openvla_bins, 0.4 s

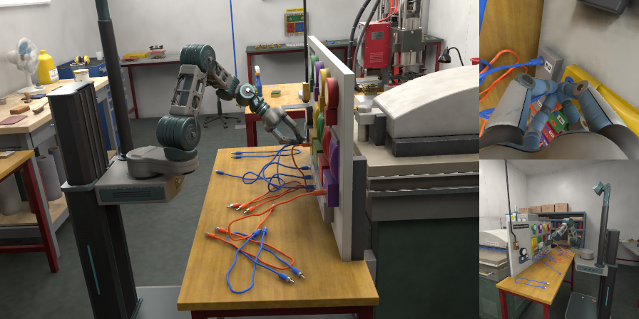R 219 -76 1670, 75 66 -7, 41 -54 -73, 4, tips 0 -17 154, 9 0 159, 0 6 159, -16 0 154. Base. Camera 1522, -7 -93 -36

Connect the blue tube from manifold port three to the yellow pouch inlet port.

129 128 128 128 128 128 0 128 121 136 135 128 146 128 135 146 119 128 142 128 128 128
